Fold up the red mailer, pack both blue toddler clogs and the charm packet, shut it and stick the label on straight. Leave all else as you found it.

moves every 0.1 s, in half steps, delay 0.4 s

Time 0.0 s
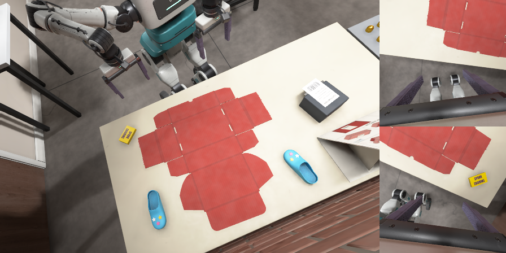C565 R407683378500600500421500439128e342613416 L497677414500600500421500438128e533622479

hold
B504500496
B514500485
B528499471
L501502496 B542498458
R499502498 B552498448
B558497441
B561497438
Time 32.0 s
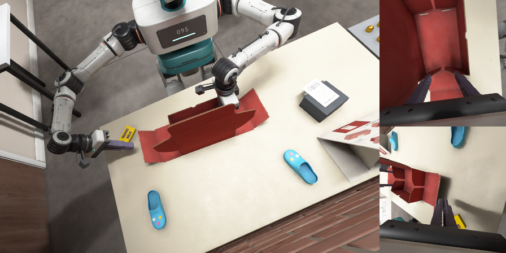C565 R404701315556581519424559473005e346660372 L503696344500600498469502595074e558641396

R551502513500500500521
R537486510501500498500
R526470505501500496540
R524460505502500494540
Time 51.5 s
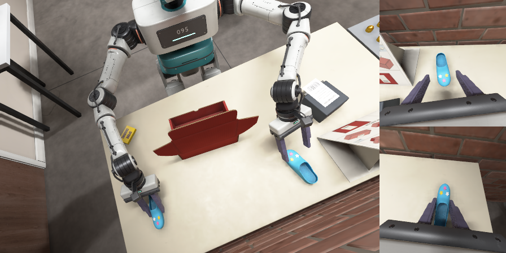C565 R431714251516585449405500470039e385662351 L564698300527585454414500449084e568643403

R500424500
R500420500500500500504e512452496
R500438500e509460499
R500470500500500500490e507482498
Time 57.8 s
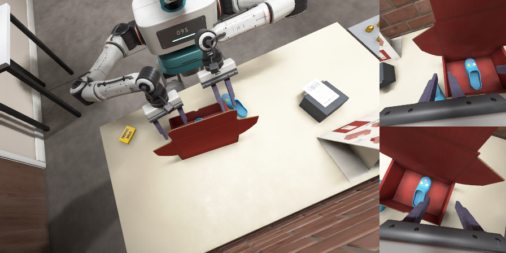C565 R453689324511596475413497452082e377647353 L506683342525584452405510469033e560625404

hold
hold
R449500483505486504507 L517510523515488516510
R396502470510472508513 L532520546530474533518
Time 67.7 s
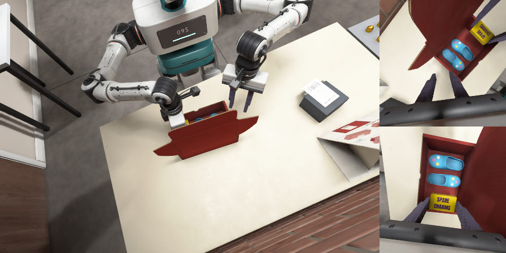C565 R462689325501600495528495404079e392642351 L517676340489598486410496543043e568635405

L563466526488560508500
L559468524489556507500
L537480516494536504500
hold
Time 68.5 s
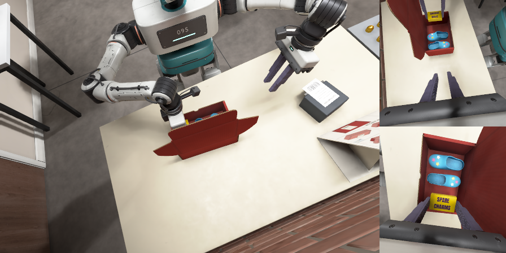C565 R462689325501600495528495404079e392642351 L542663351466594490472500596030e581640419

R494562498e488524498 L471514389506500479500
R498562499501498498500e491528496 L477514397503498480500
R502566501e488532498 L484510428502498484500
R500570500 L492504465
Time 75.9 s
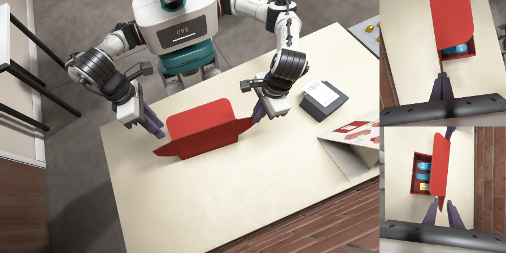C565 R450645306524596486524481405028e390623358 L527671323483598496472500596002e551632395

R488518491
R500500500
hold
hold
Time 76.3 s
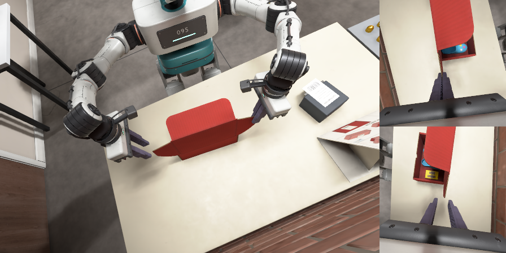C565 R434664297518598504528499404034e392631354 L527671323483598496472499596002e551632395

R518508504496500499495e485500501
R534518511494500498490
R539522515496500499500
R536522513496500499466
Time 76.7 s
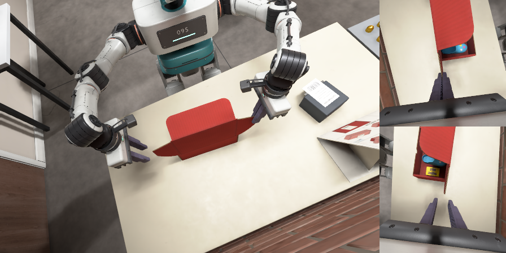C565 R433666296516598506528501404034e393632354 L527671323483598496472499596002e551632395

R522514510
hold
R508504501
hold
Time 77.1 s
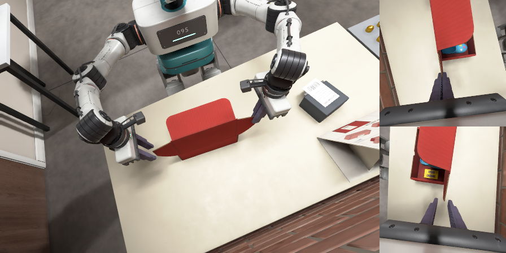C565 R438669298517598503528498404024e390634354 L527671323483598496472499596002e551632395

hold
R507504498
hold
R506504500497502497500 L497502503502496501500
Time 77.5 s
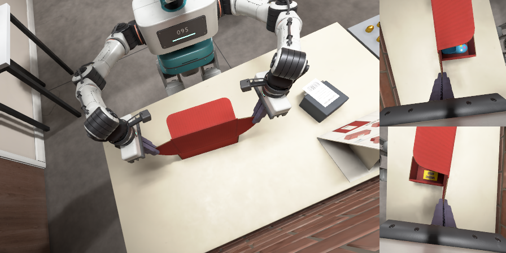C565 R440671299517599502527497404002e389635353 L527671323484598495472501596002e552632395

R507504511497520497500 L491502512498478499500
R509506522495542496500 L487504523494458500500
R510506529494552493500 L482504530491448501500
R512506530496552494500 L479506528493448502500e544498536
R515506529498552493500 L476506523495448502500e526490527
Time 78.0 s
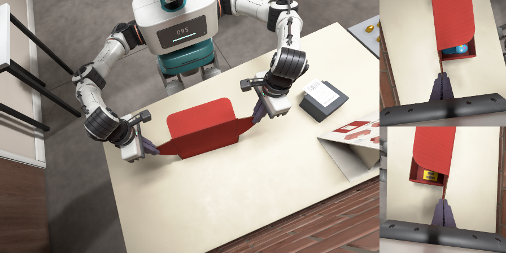C565 R440671300517599501525497403002e389635353 L527671324484598494469501595002e553632396

R517506530498554493500e471500510 L476506519496446505500
R521506529498554493500e477494511 L475506516496446505500
R524506528498552493500 L473506515496446505500
R524506526498552493500 L472506513496448505500
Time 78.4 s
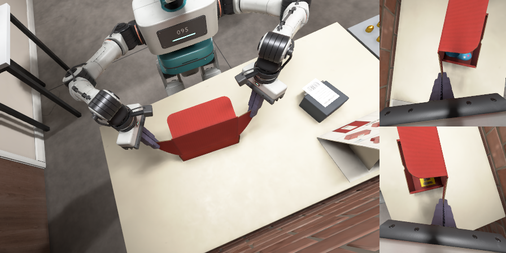C565 R441671306519598490486493401002e378637356 L525671330489598482436507576002e564633403

R525506524498552493500 L471506510496448505500
R528506523499552491500 L472506507495448507500
R531506520497552490500 L471506504493446506500
R532506516497552490500e520486497 L472506500493446506500
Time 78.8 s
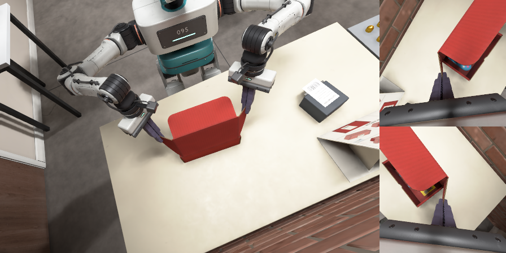C565 R444672312517597481447492415002e372636358 L520672334496597474410507544002e567630407

R533506514497550490500e525482496 L473506498493448506500e476482489
R534508513495550490500 L474508497491450507500e478482492
R531514514488546487500 L477512498483452504500
R522526517471530485500 L487526506468468499500
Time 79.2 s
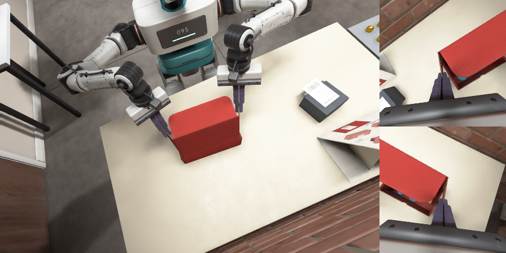C565 R450673316514595473418495443002e373635358 L514673335503595469400505505002e565628406

R510538519459514485500 L494538515456486492500
R501542520456504486500 L499542519455496489500
R501540515459500489500 L501540515459498489500
R500538511463500490500 L502538511463498490500
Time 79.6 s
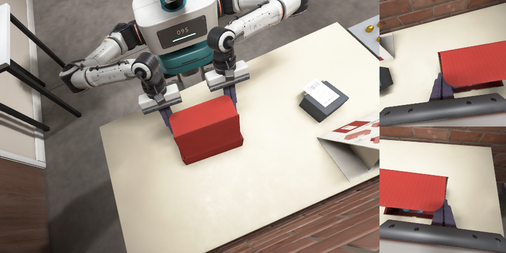C565 R456676320511591461403501475002e378633357 L509676335512591461405500469002e561625405

R503532510467500490518e500520496 L500534511467500492500e495510490
R502518507481502495500 L500520506481500495500
hold
R501500498
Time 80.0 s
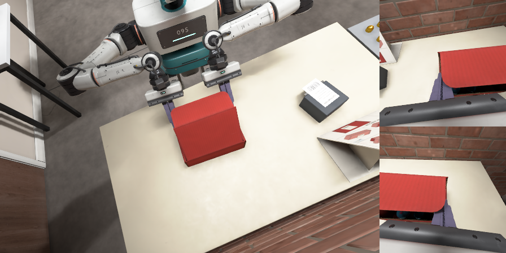C565 R457684323519572433403504477002e370638358 L509684338521572434406497466002e565626408

L498500499
hold
R499502504
R493510523500498500500
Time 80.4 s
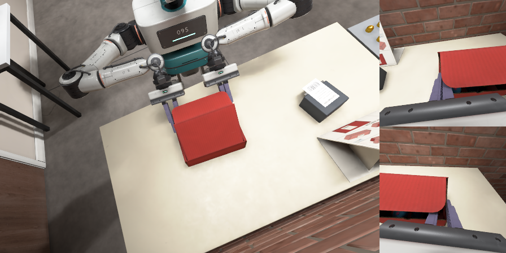C565 R457688324520563425403505477020e371640357 L509688340523563426406496467002e565628406

R483518539501494503503
R466514523505486508500
R451502499509474516510
R445476488511464521500
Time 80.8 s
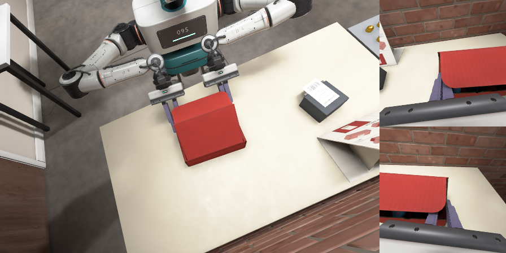C565 R457688325520563425403504477020e371640357 L509688339523563426406496467002e564628406

R447450489514456526519
R462426492515450529500
R482410497516448532509
R502404501516446532500e526450495
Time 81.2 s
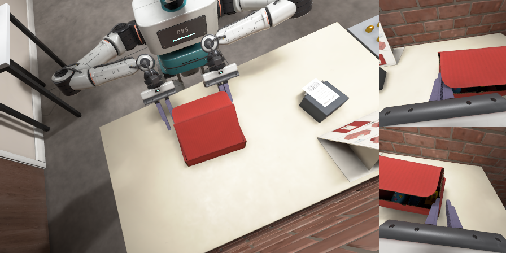C565 R449690329525568431407498463027e360642362 L509688339523563426406496467002e564628406

R518406504516444532509e553440479
R536422507516444532500
R553446507516446532509
R573476506516446532500
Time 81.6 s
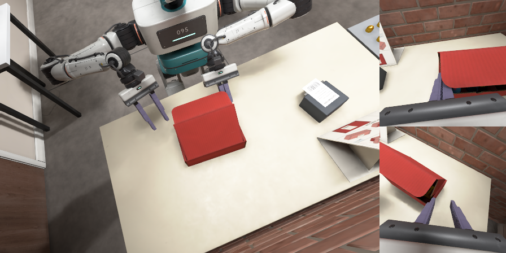C565 R442672327531581450429486432048e349639373 L509688340523563426406496467002e564628406

R587500507516448532509
R596514506514448531500
R600518507514448531509e653480480
R598518507513448528500
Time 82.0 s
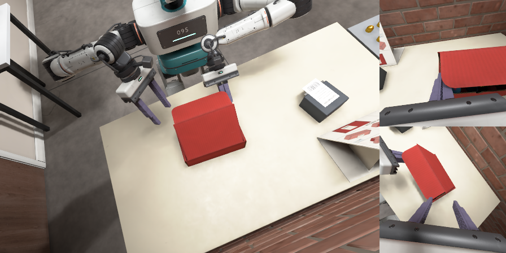C565 R451657329527593474467484407066e364627366 L509688340523563426406496467002e564628406

R592516506512452526500
R560512505508468518500
R525506501
R501500496
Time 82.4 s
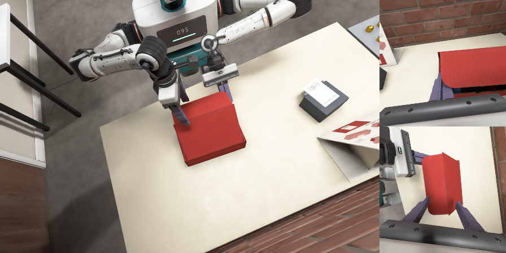C565 R472660330510599494509493401084e395621358 L509688339523563426406496467002e564628406

hold
hold
hold
R500520496500498500500
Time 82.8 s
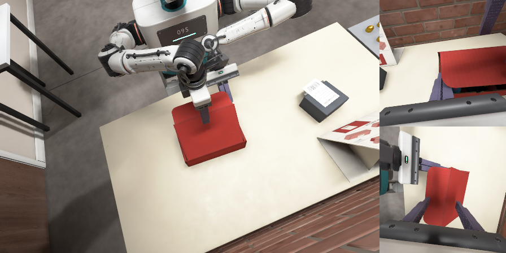C565 R482662332499600501528501404084e419621360 L509688340523563426406496467002e564628406

R499538491 L500500500499500502518
R498540495500498500500
R499530502 L500500500500498500500
R499518504
